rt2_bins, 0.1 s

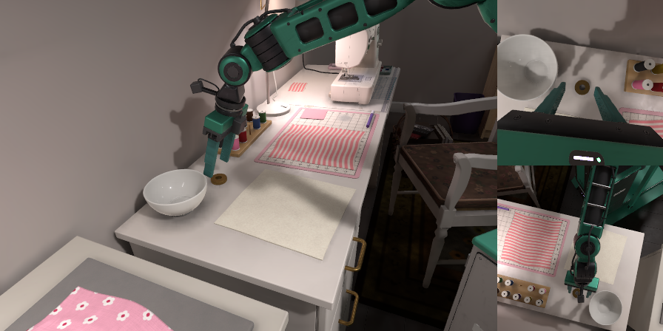R 782 589 819, 23 23 -94, 70 -71 -1, 72. Camera 51 720 1241, 83 -25 -51, -33 -94 -8

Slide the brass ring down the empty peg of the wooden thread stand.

0 129 129 126 130 128 129 112
